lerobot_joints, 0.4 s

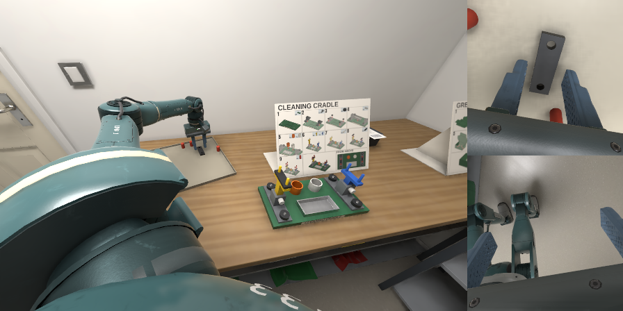R joints -4 124 30 112 131 -97 36, 329 -319 321, 0 0 -100, 0 -100 0, 110. L joints 93 82 -105 61 -84 79 52, 379 664 36, 0 0 -100, -96 28 0, 38. Torso joints 324. Base. Head 49 37. Camera 86 66 466, 52 61 -60, 76 -65 0
{"right_j1.pos": -3.8, "right_j2.pos": 124.3, "right_j3.pos": 30.4, "right_j4.pos": 112.4, "right_j5.pos": 131.4, "right_j6.pos": -96.7, "right_j7.pos": 35.6, "right_grip.pos": 100, "left_j1.pos": 92.8, "left_j2.pos": 82.1, "left_j3.pos": -105.2, "left_j4.pos": 60.6, "left_j5.pos": -83.7, "left_j6.pos": 79.2, "left_j7.pos": 51.5, "left_grip.pos": 35, "t1.pos": 324.4, "forward.pos": 0.0, "left.pos": 0.0, "turn_left.pos": 0.0, "pan.pos": 49.4, "tilt.pos": 37.2}

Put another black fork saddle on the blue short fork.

{"right_j1.pos": -3.8, "right_j2.pos": 124.4, "right_j3.pos": 30.4, "right_j4.pos": 112.4, "right_j5.pos": 131.4, "right_j6.pos": -96.7, "right_j7.pos": 35.6, "right_grip.pos": 100, "left_j1.pos": 89.9, "left_j2.pos": 80.8, "left_j3.pos": -106.0, "left_j4.pos": 58.8, "left_j5.pos": -81.5, "left_j6.pos": 76.5, "left_j7.pos": 50.6, "left_grip.pos": 35, "t1.pos": 324.4, "forward.pos": 0.1, "left.pos": 0.0, "turn_left.pos": 0.0, "pan.pos": 49.4, "tilt.pos": 37.2}
